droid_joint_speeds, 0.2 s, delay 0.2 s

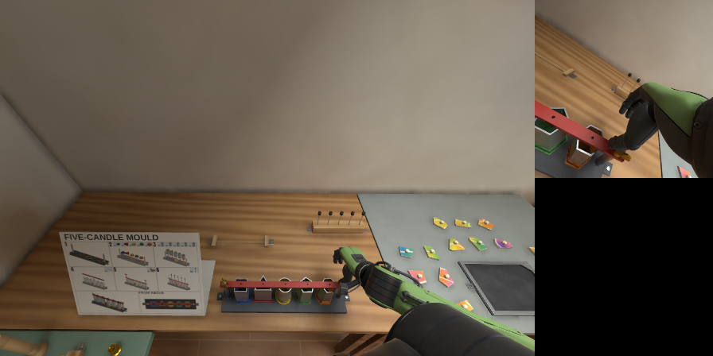R joints -40 51 121 -46 69, 319 -358 921, 10 3 -99, 92 -38 8, 49, tips 19 10 125, 24 74 125, 6 74 126, -10 40 66. Torso joints 853. Base. Camera 121 -26 1613, 67 -27 -69, -37 -93 0

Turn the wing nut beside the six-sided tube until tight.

[0.01, -0.01, 0.00, -0.01, 0.00, 0.64, -0.012, 0.007, -0.005, 0.000, 0.000, 0.000, 0.000, 0.000, 0.000, 0.000, 0.000, 0.000, 0.000, 0.000, 0.000, 0.00]
